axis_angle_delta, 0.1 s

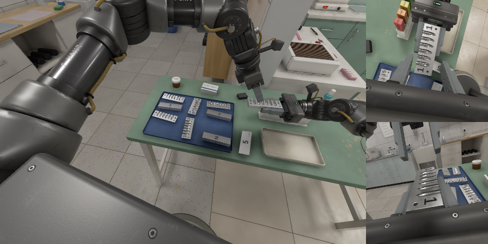R 615 -101 163, -26 97 0, 97 26 0, 40. L 604 -61 222, 14 -53 -84, -96 -26 0, 52. Camera 121 29 565, 58 24 -78, 38 -93 0

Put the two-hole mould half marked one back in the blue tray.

right position: 0.0 -0.1 0.0; gripper: 0.0
left position: -0.1 -0.1 -1.2
